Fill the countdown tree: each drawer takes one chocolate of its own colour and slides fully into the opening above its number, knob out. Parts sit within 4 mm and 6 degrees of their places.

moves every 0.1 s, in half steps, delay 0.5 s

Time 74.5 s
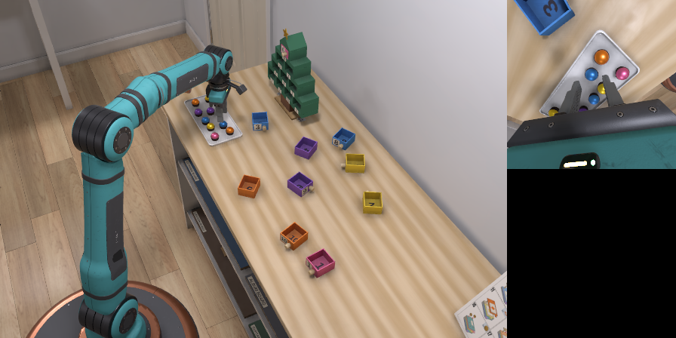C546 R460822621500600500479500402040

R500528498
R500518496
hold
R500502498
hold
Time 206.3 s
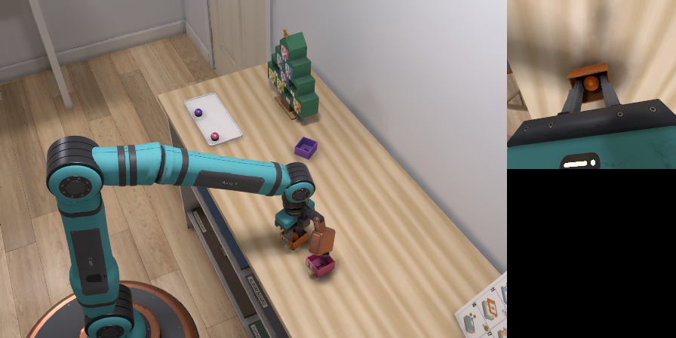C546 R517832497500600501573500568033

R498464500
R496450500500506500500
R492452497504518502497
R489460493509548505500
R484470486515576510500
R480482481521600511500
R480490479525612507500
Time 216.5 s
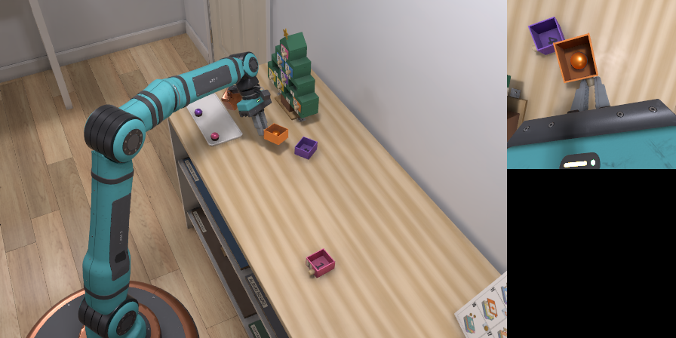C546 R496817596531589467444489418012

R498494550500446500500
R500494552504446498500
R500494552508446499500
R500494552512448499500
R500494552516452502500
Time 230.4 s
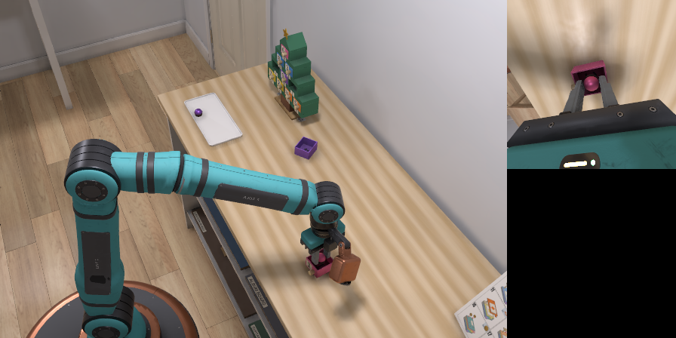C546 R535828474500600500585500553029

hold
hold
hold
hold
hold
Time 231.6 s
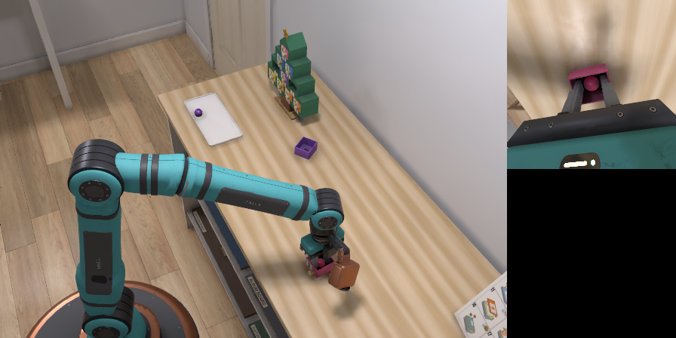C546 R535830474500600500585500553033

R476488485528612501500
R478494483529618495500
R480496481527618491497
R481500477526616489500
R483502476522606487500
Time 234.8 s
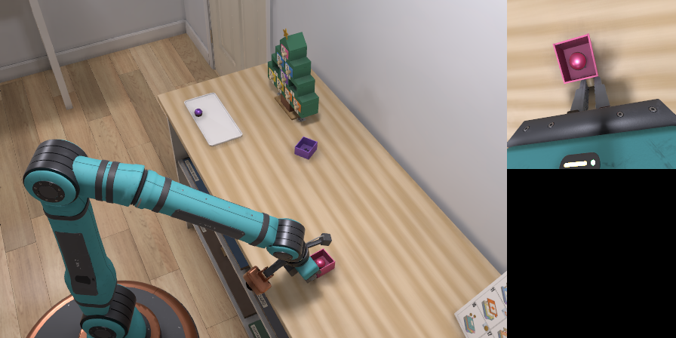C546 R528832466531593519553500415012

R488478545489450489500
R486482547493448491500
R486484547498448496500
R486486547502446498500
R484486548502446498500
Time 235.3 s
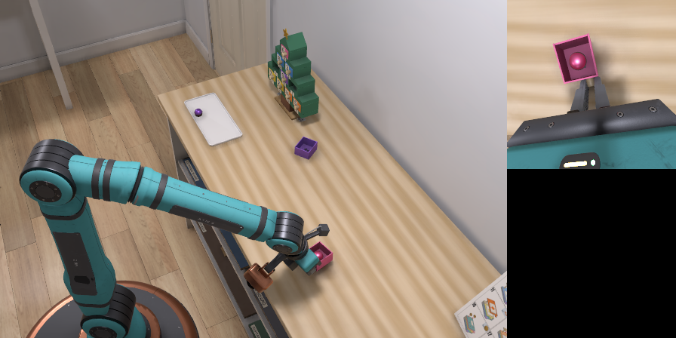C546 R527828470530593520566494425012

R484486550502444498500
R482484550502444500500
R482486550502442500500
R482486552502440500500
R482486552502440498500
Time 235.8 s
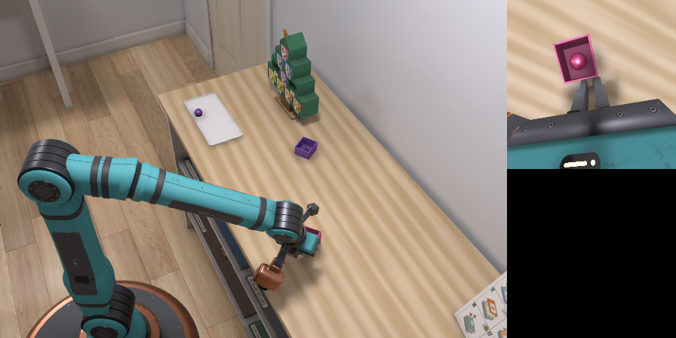C546 R524825481524592529591489459012

R482486552502440500500
R480488552502440500500
R480488550502438500500
R480488550502438500500
R482488548502440500500
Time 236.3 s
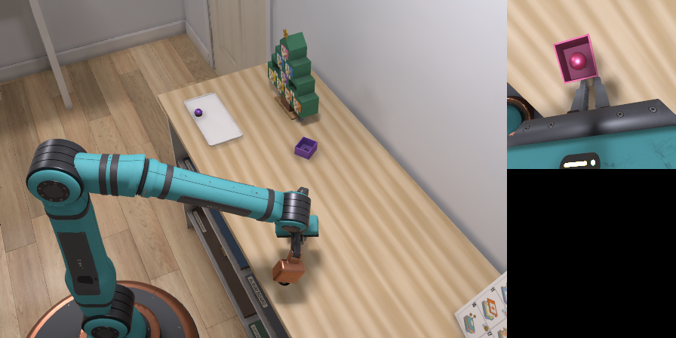C546 R521822492509592538599489503012

R482488550500440500500
R480488548500440500500
R480488548500440500500
R482488546502440502500
R482488546502440502500
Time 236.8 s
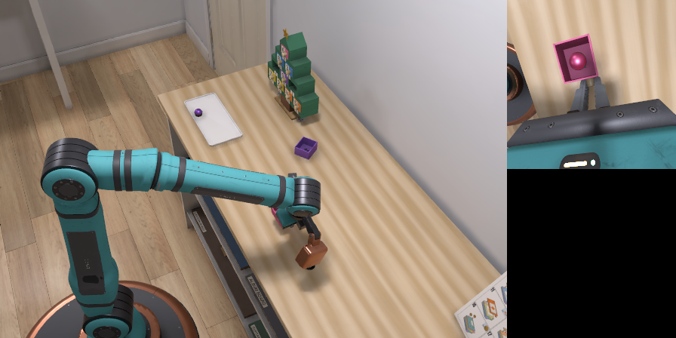C546 R517820504490592538586489549012

R482490546502440502500
R482490546500440500500
R482488546500440500500
R482488546500440502500
R485490544502440502500
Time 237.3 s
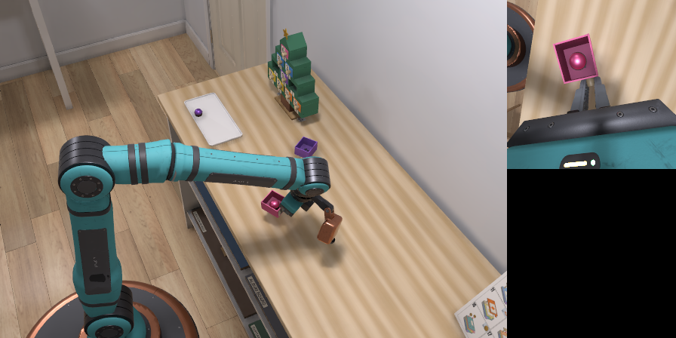C546 R513818515473592529554489583012

R485490544502442502500
R485490544500442500500
R485488544500440500500
R487490543500440500500
R489490543500440502500
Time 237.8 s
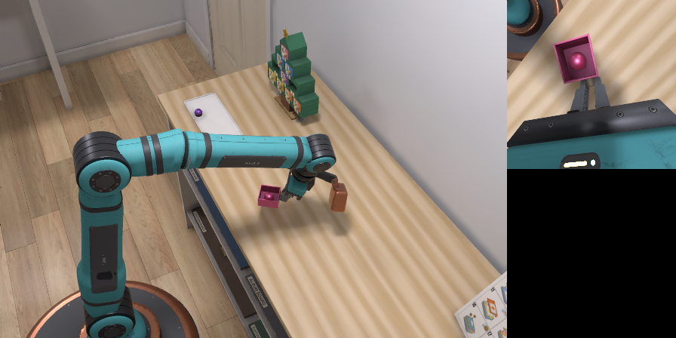C546 R510816525462591514510489599012

R489492541500444502500
R490492529500462502500
hold
hold
hold
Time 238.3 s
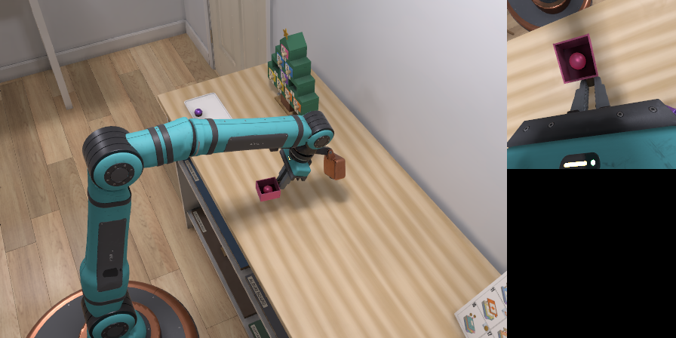C546 R507814535459591495464489593012

R498498500
R498498504500496500500
R494494515498478500500
R492492529498458500500
R491490541498444500500
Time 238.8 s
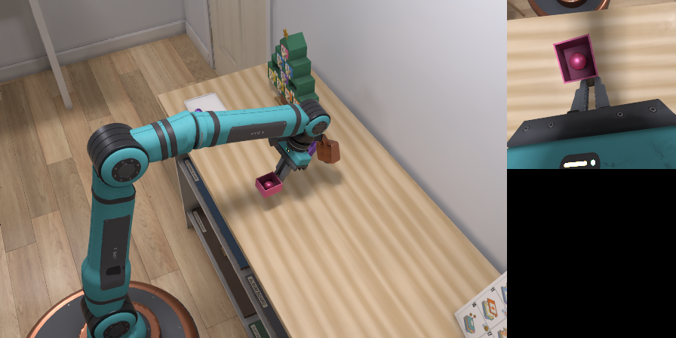C546 R506814538460591488449489585012

R490490545500442500500
R490490545500442500500
R490490545500442500500
R492490545500442500500
R492490547500442500500
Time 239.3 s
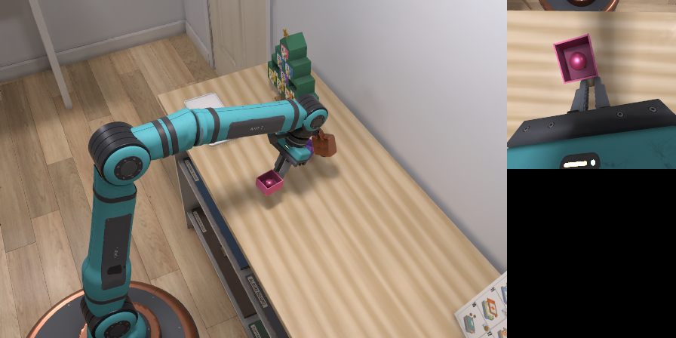C546 R506813543463591479432490573012

R492490547498442500500
R492490547498442500500
R494490548498442500500
R494490548500442500500
R494490548500442500500
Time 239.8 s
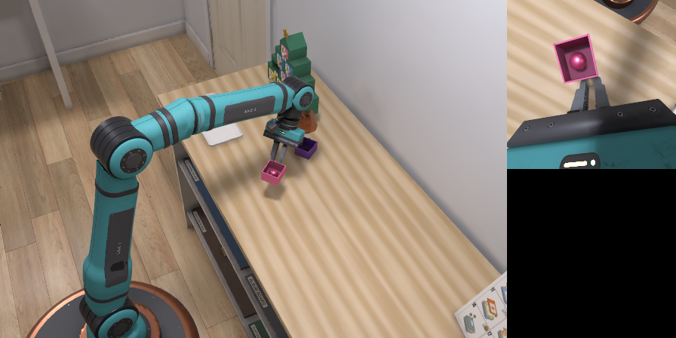C546 R504811553477591465407490535012

R494490548500442500500
R496490548500442500500
R496490550498442500500
R496490550498442500500
R496490552500442498500
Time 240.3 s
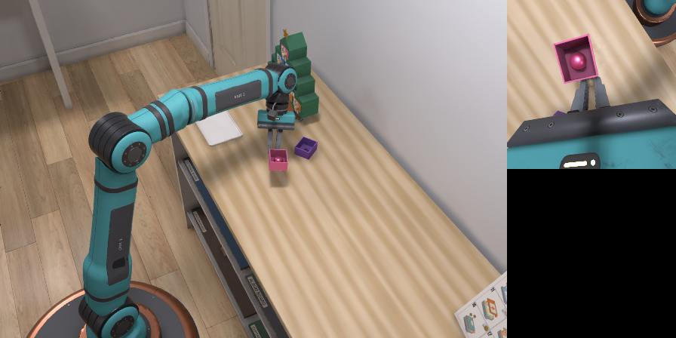C546 R503810564495590457401490490012

R496490552500444498500
R496490552500444498500
R495492554500444500500
R496492552500442500500
R495490554500442500500
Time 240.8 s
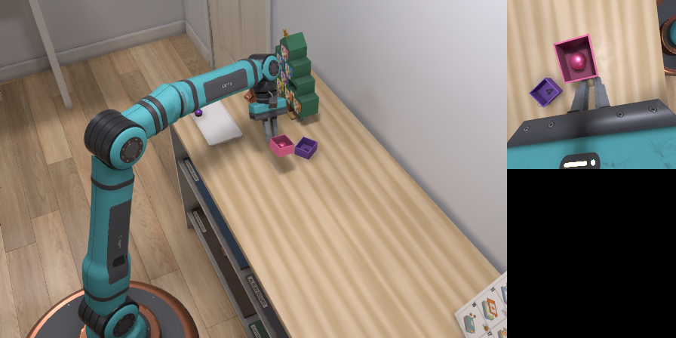C546 R502808576515590458416489447012

R495490554500442498500
R495490556500444498500
R495490556500444498500
R495490554500444498500
R495490554502444498500
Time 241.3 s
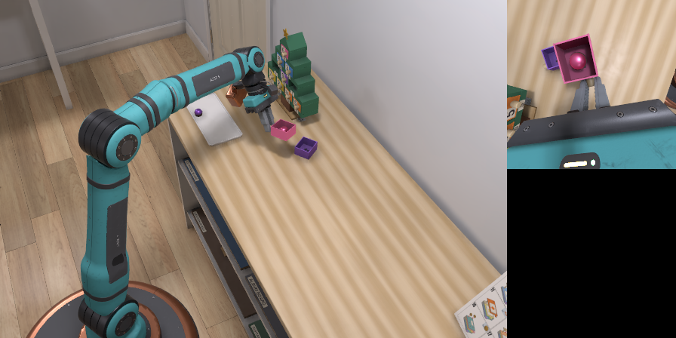C546 R501806588532589469448489416012

R495490556502444498500
R495488556504444498500
R495490558510446499500
R495490558516448502500
R499490556516458504500
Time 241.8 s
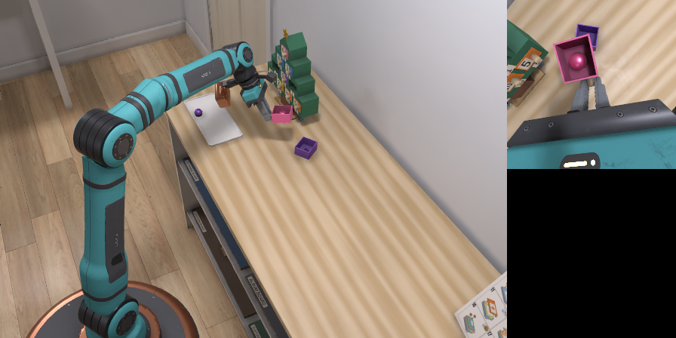C546 R501805601544589485489489401012

R506490551514470504500
R512494538508484503500
R515496522
R513496510
hold
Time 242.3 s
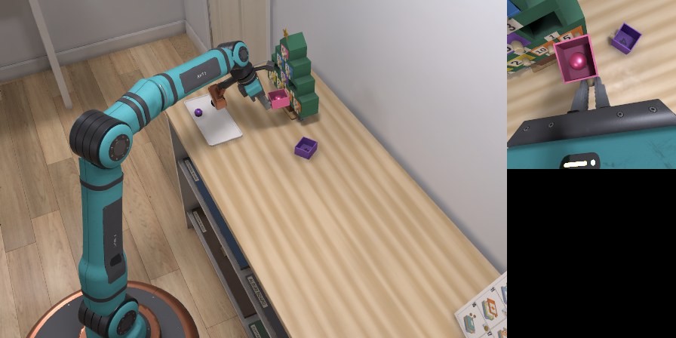C546 R500803615544589510529496405012

hold
hold
hold
hold
R500498496
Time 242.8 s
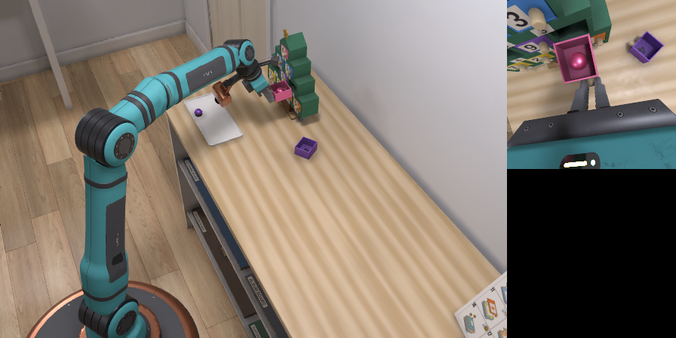C546 R502802621542589516536500407012

R501498494
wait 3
R508498503502500498500
R515498508
R517498508
R513498506
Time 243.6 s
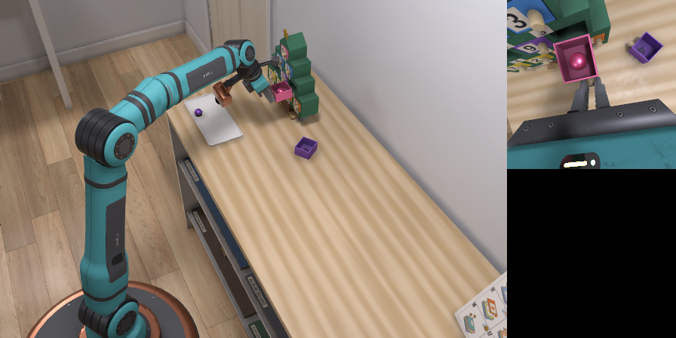C546 R503803620542589516536500407012

R508500503
R503500504
R505500505
R510496503500496500500
R520490500500492498500
R528484499502488496500
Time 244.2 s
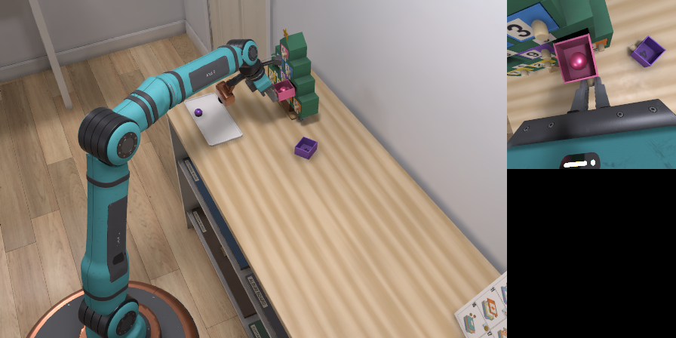C546 R505803622543589517536500407012

R530484502503490492500
R527490507505494489500
R525494511506498487500
R523496511507500489500
R525496509505500489500
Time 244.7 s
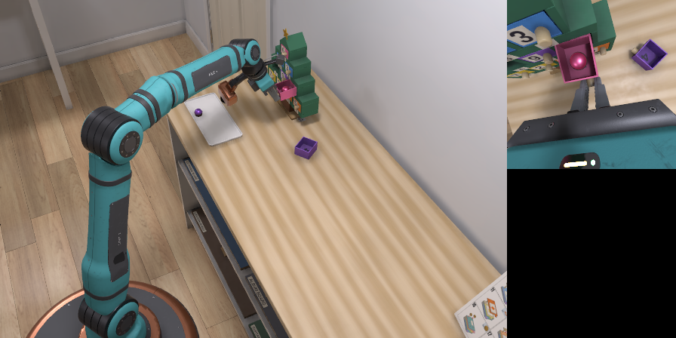C546 R508803623543589518539500408012

R525496509505500489500
R523496509505500489500
R521496509505500489500
R519496508
R517496506502500496500
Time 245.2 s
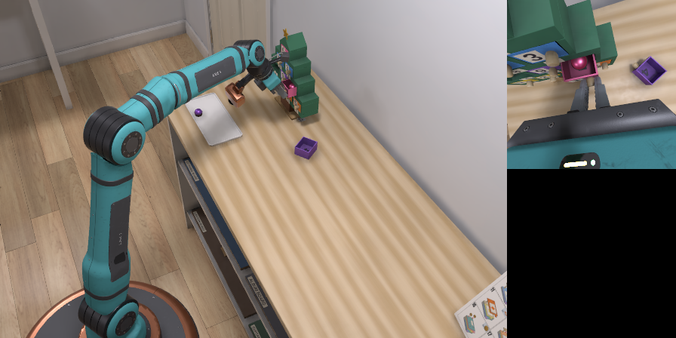C546 R514801625549584523542500409012

R512496503
R508496501
hold
hold
R502496498500500500516
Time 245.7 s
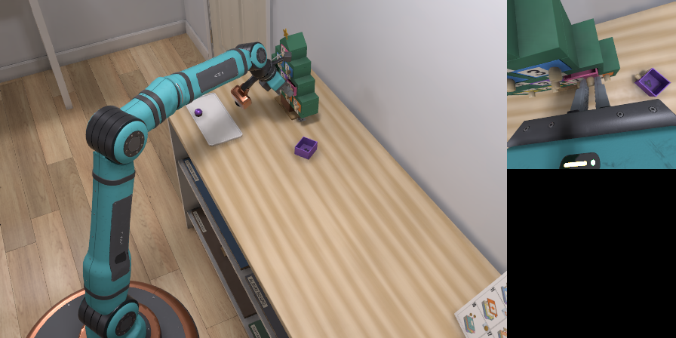C546 R519801627555580525542500409012

hold
hold
hold
R500498496
R491496491
R480496483500502500500
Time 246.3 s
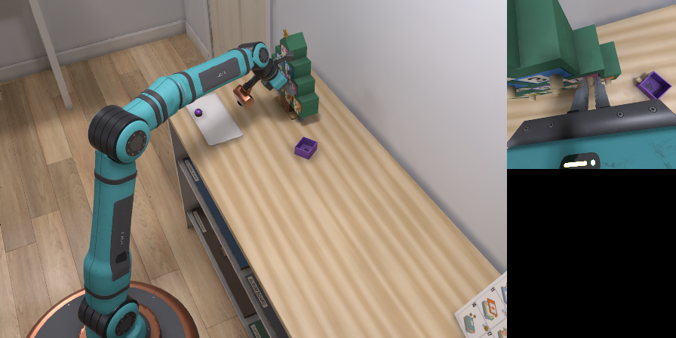C546 R520801628555580526542500409027

R460494465497516506500
R450496446492534513500
R472512416489560527500
R507530392487578539540
R545550377492586549540
R567562377499584554540
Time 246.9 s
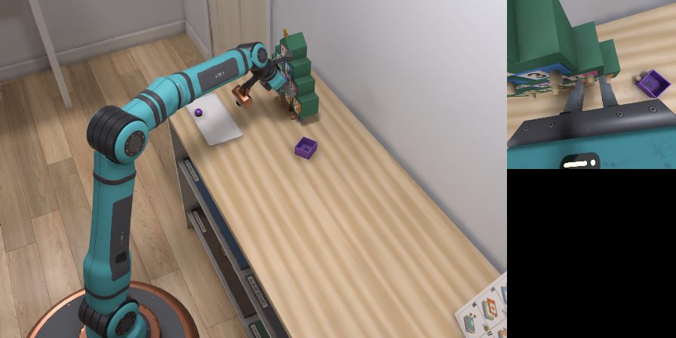C546 R517801626555580524540500408028

R580572387509578556523
R581576401518570553500
R567564426521556543500
R549546447518540530500
R525522473510522515500
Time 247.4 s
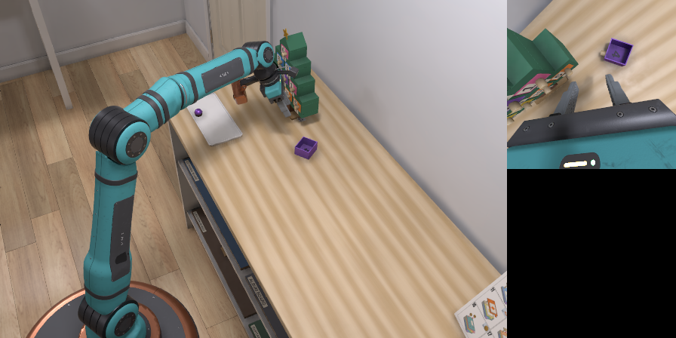C546 R519808604533594494487498401069

R510508487
hold
hold
hold
hold
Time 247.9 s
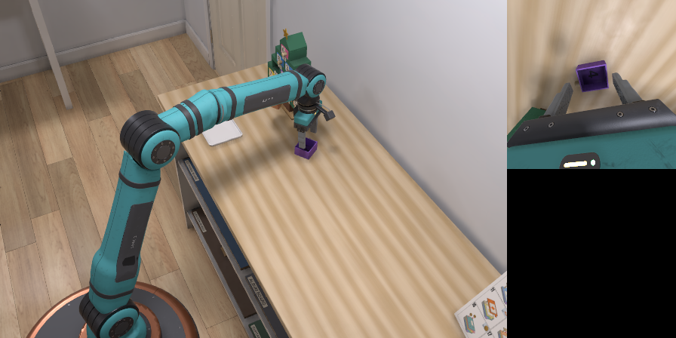C546 R533822588501600500448500414074

hold
R498498502
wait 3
R498512498
R498528498
R498540498500500502500
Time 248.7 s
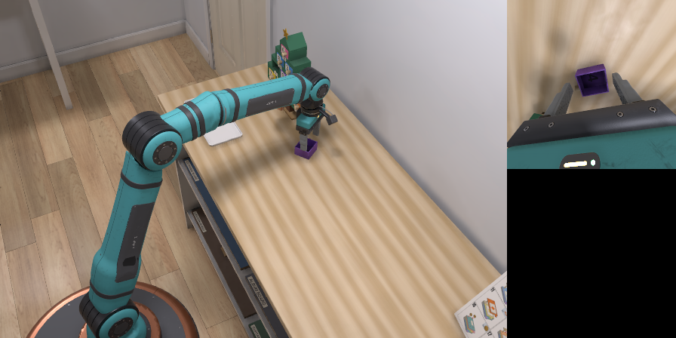C546 R534822588501600500448500415074

R500538500
R500528500
R498518500
hold
R498502498
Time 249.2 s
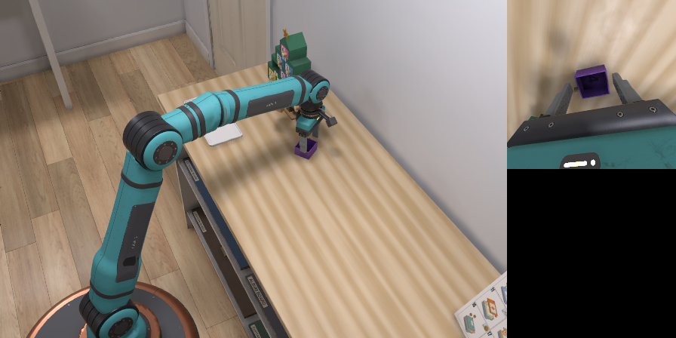C546 R533826588500600500448500415074

hold
R498498500502500500496
R498498500
R498498500500500500496
R498498498500500500496
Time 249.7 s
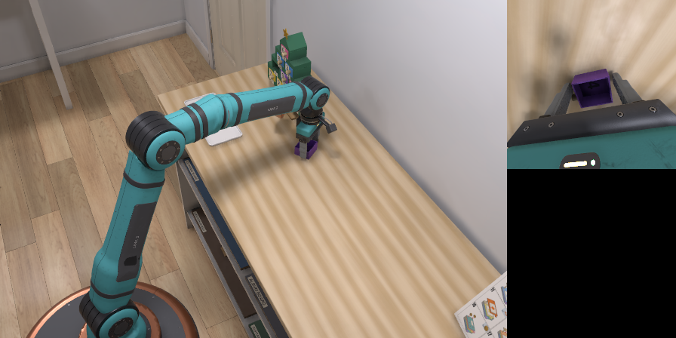C546 R533831588500600500448500415074

hold
R498496500500500500496
hold
R500498500500500500496
hold
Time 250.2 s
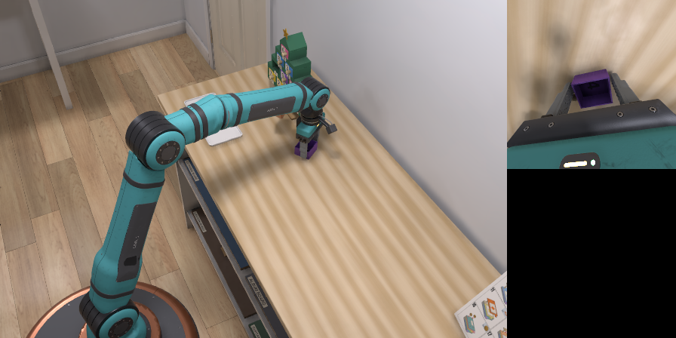C546 R534831588500600500448500415066

R498498498500500498496
hold
R498498500500500500496
R498498500500500500505
hold
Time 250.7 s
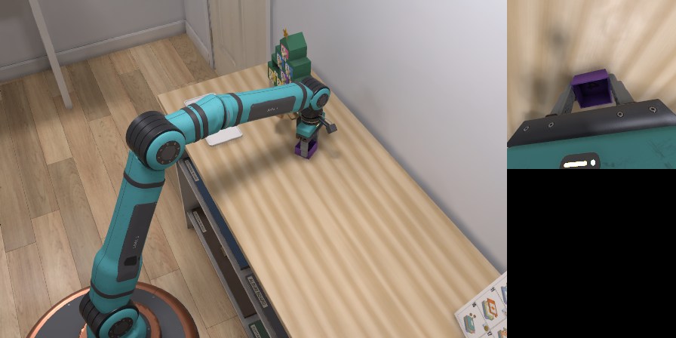C546 R534831588499600500448500415060

hold
R494484499504510500500
R490470501512524503500
R474454501524554505500
R459450503532580506500
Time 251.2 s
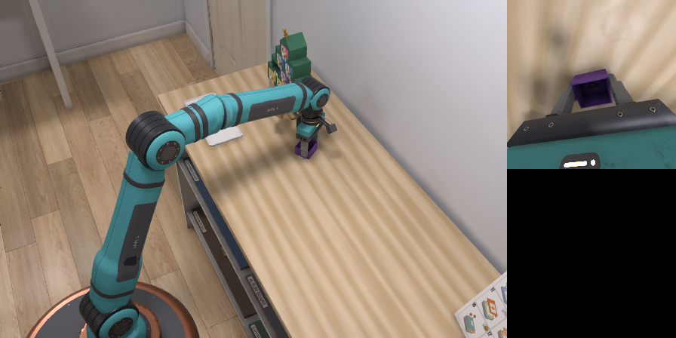C546 R533831588500600500448500415059

R447452506536600502500
R443462507532606500500
R445472507527606495500
R446480510519602494500
R452486512513596494500
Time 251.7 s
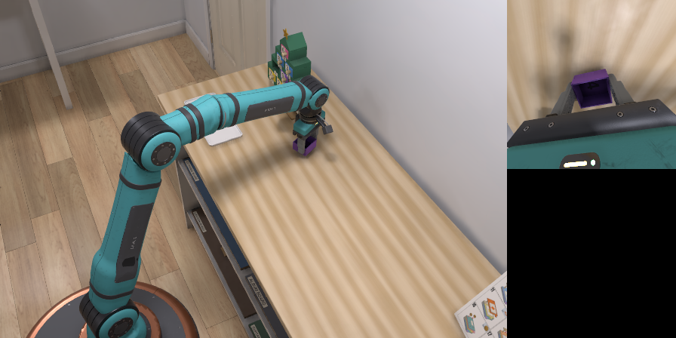C546 R530825588499599512426507433059

R456490515509592493500
R459492519505590495500
R457492523502590496500
R456494531498592500500
R455496539496594503500
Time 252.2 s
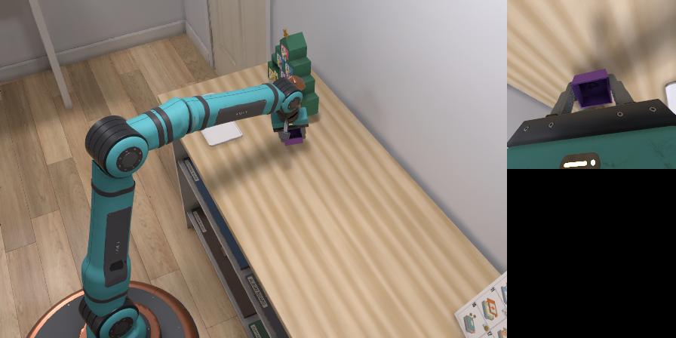C546 R518819590518595524402516510059

R452500551495600507500
R446500564497608512500
R440502579498614516500
R436502595502616518500
R434504609508616519500
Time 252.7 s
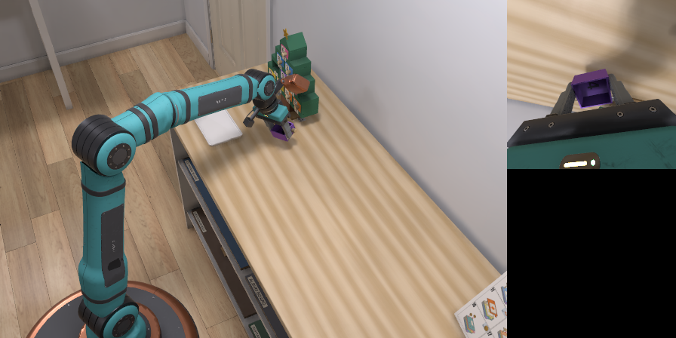C546 R508818596531595507433517572059

R433508619514616518500
R435514621520616515500
R441524618525616511500
R453536601526610505500
R466544579524598503500
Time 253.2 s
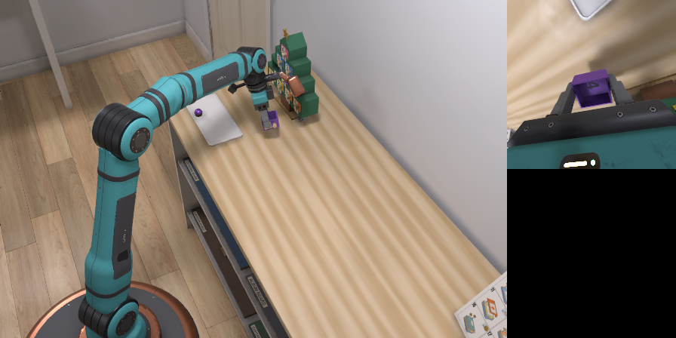C546 R496819615516598485510513599059

R482542546516566500500
R492534519510534499500
R500520504504512500500
R500510498502504500515
R500502498
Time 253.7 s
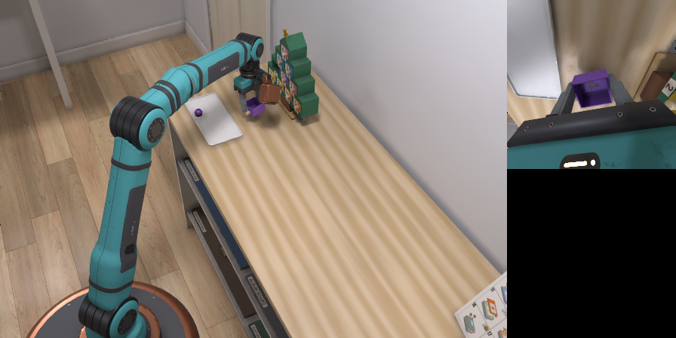C546 R483826640500600496582502557059

hold
hold
hold
hold
hold
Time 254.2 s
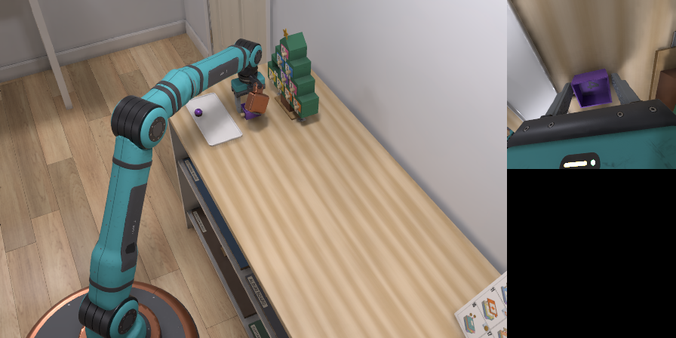C546 R483831643500600500590500543074

hold
R502496496
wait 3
R498486498
R498474498500498500500
R496452498500490500500
R488442497500474500496
R459444493500446502500
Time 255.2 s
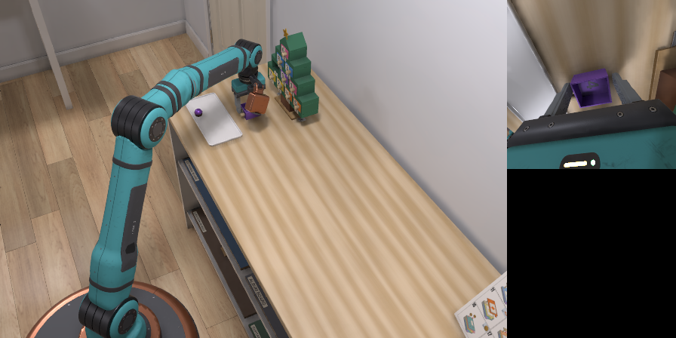C546 R483831642500600500590500543074

R421458488500418502496
R379482483500396502500
R353498482500386500496
R339506482500382500500
R343506483502386500496
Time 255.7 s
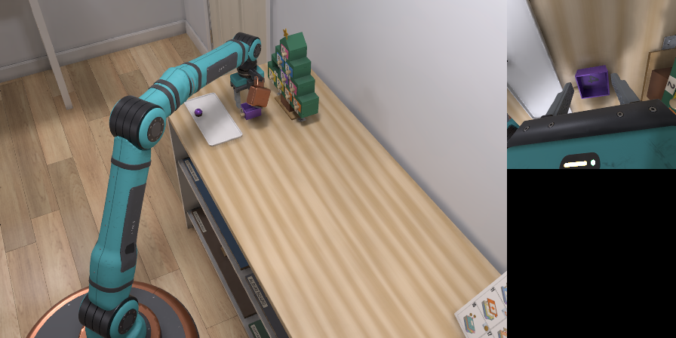C546 R480822642500600500583500556070

R373504485502406500500
R409502487502432500496
R451500492502462500500
R478498495502484502496
hold
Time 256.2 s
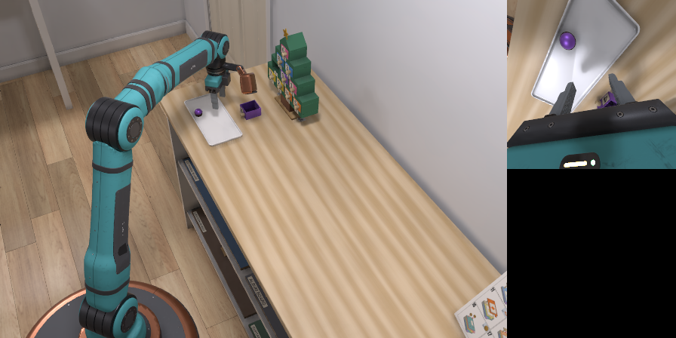C546 R449821639500600499511501599058

R500496498500500500496
hold
R500498498500500500496
R500500498
R500514498
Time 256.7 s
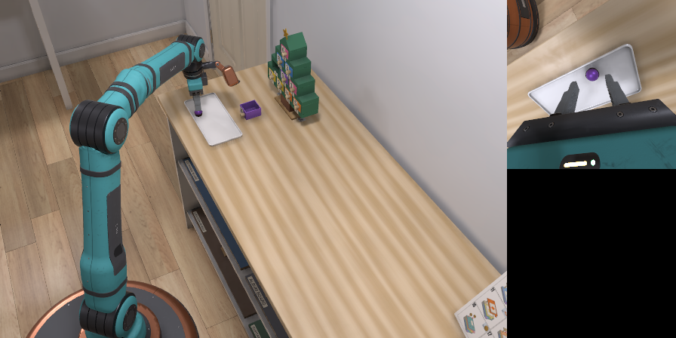C546 R437822638500600500479500598050

R500528500
R500540500
R500540500502502500500
R500530498
R500518496
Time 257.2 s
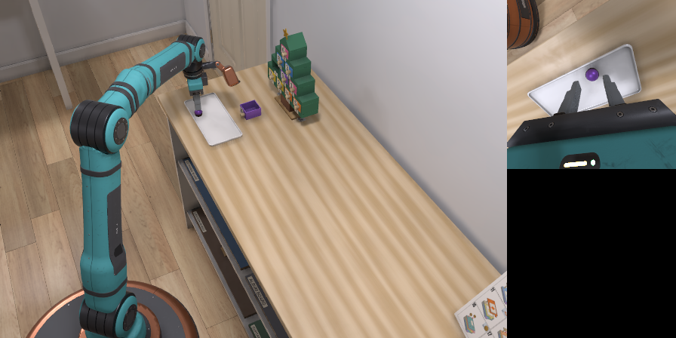C546 R437822638500600500479500598042

R500508496500500500500
hold
hold
R500496498500500500497
hold
